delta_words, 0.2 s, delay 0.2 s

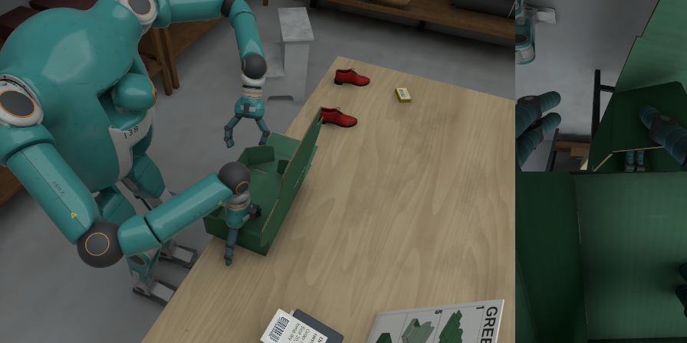R -52 863 532, 3 100 0, 40 -1 92, 126, tips 0 -82 141, 12 81 142, -12 81 142. L -48 816 825, -13 86 -50, 96 -2 -28, 78, tips 0 47 145, 12 -47 146, -12 -48 146. Base. Camera 1674, -1 75 66, 100 1 0

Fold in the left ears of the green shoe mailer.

R left 3 down 10 near 2 tipnear 2 tipleft 1t500500501i500484507m500501501 L left 22 up 1 near 65 tipaway 4 ccw 4 tipright 1 open 3t500503500i500500500m500500500 B500500500
